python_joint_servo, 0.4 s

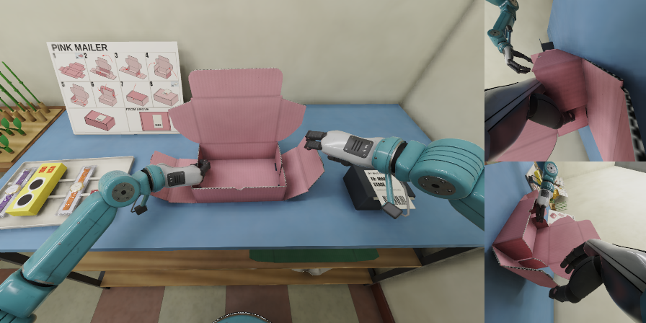R joints 32 59 -25 133 49 -42 -19, 513 -188 155, 65 6 -76, 32 88 35, 43, tips 15 13 125, 21 72 125, 4 70 125. L joints 23 33 -25 111 62 -39 -94, 555 128 43, 85 -15 -51, 13 99 -8, 0, tips 16 -40 124, 22 -51 125, 4 -52 125. Torso joints 214. Base. Head 0 50. Camera 185 0 503, 64 0 -76, 0 -100 0
right.servo_j([0.551, 1.030, -0.442, 2.321, 0.858, -0.739, -0.337])
right.gripper.move(0.043)
right.move_thumb(0.015, 0.013, 0.125)
right.move_index(0.021, 0.072, 0.125)
right.move_middle(0.004, 0.070, 0.125)
left.servo_j([0.405, 0.581, -0.435, 1.936, 1.085, -0.677, -1.638])
left.gripper.move(0.000)
left.move_thumb(0.016, -0.040, 0.124)
left.move_index(0.022, -0.051, 0.125)
left.move_middle(0.004, -0.052, 0.125)
torso.move(0.214)
base.move(0.000, 0.000, 0.000)
head.move(0.000, 0.871)

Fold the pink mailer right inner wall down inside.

right.servo_j([0.216, 0.996, -0.235, 2.264, 0.616, -0.493, -0.182])
right.gripper.move(0.050)
right.move_thumb(0.015, 0.014, 0.125)
right.move_index(0.021, 0.079, 0.126)
right.move_middle(0.004, 0.080, 0.126)
left.servo_j([0.383, 0.583, -0.444, 1.924, 1.101, -0.628, -1.703])
left.move_thumb(0.019, -0.070, 0.109)
left.move_index(0.019, -0.031, 0.115)
left.move_middle(0.005, -0.043, 0.120)
head.move(0.002, 0.870)
